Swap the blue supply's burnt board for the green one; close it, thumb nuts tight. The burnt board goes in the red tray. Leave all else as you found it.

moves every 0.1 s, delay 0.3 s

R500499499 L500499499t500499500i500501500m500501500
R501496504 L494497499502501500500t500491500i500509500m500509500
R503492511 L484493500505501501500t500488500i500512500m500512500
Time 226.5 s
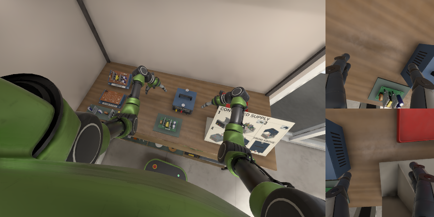C564 R589710352502600506597500474126t500425646i512574647m488574647e572645265 L487710392507599507600493503126t500575645i512426647m488426647e455647301

R505485518 L469488501509503503500t500489500i500511500m500511500
R506480520501500500500 L455484502512504504500t500489500i500511500m500511500
R505469518504500499500 L446481503515505505500t500489500i500511500m500511500
R503456513506500498500 L441479503516505505500t500489500i500511500m500511500
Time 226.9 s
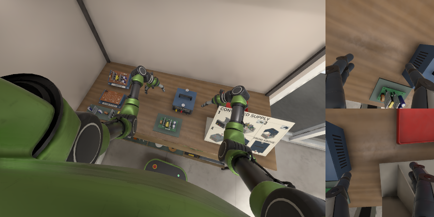C564 R590709355502600506597500474126t500425646i512574647m488574647e572644266 L484709392506599510600493502113t500566646i512436647m488436647e454648300

R502444508509500498500 L444480502516505505500t500489500i500511500m500511500
R501437504510500497500 L451482502514504504500t500489500i500511500m500511500
R501434502511500497500 L462486501511503504500t500489500i500511500m500511500
R501433501512500497500 L473489501508502503500t500489500i500511500m500511500
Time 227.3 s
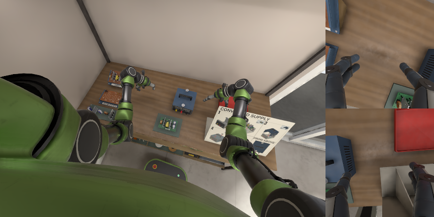C564 R591696361503599512597500474126t500425646i512574647m488574647e573642269 L464702394502596529600499495085t500551646i512450647m488450647e449651292

R499434496512501498500 L483493500t500489500i500512500m500512500
R496435489512503499500 L491496500t500488500i500512500m500512500
R490441477511506500500 Lt500498500i500501500m500501500
R484449464510509502500 Lt500486497i500511498m500511498
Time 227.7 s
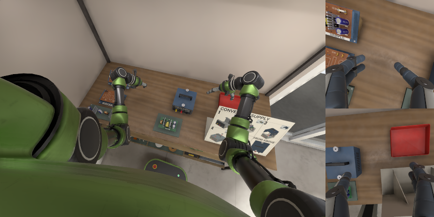C564 R592674362507597525596500474126t500425646i512574647m488574647e573644267 L454699395501592539600503492059t500538646i512463647m488463647e447652289

R479460452508512504500 Lt500495500i500505500m500505500
R476469445507513505500 Lt500485496i500512498m500512498
R476476445506513505500 Lt500472489i500523493m500523493
R478481450505512505500 Lt500503500i500499500m500499500
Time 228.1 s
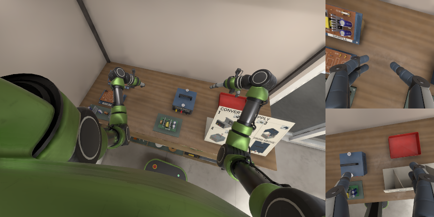C564 R588656353509593536594505466126t500425646i512574647m488574647e570648258 L453698395500592539600503492037t500527645i512472646m488472646e447652289

R482486460504510504500 Lt500511504i500493502m500493502
R487490471503507504500 Lt500518506
R492494482
hold
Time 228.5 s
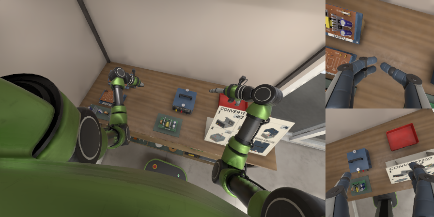C564 R581650339509591540588511454126t500425646i512574647m488574647e565653247 L453698396500592539600503492015t500515641i512483644m488483644e447652290

hold
R500499498500501500500
hold
hold
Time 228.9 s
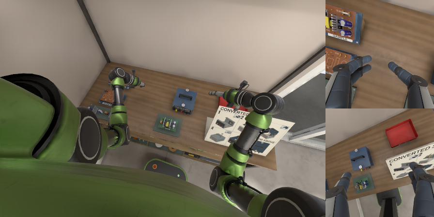C564 R578648333509590542586515451126t500425646i512574647m488574647e562655240 L453698396500592539600503492037t500528645i512473647m488473647e447652290

hold
hold
hold
R500500498
hold
